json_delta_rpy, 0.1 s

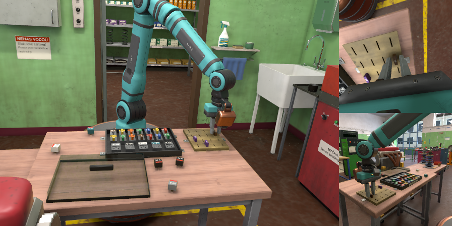R 635 72 34, 0 0 -100, 45 89 0, 22. Camera 1367 -802 532, -72 60 -36, 62 78 7

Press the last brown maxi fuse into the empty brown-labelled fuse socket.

{"arm": {"position": {"x": 0.1, "y": -0.7, "z": -0.2}}}
